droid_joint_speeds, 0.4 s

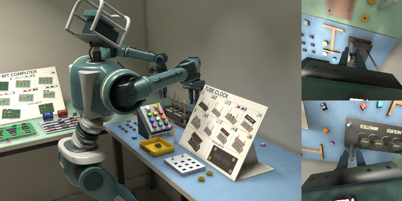R joints 97 -1 -102 54 -77 85 33, 547 30 920, 0 0 -100, -36 93 0, 23. L joints 110 47 -115 99 102 -79 -43, 475 239 920, -1 1 -100, 100 -1 -1, 20. Torso joints 340. Base. Camera -531 -1579 1512, 44 85 -28, 88 -47 -5

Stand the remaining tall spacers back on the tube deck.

[0.03, 0.00, 0.01, 0.00, 0.01, 0.03, 0.00, 0.71, 0.02, 0.00, 0.01, 0.00, 0.02, -0.02, 0.00, 0.71, 0.001, 0.000, 0.000, 0.000]
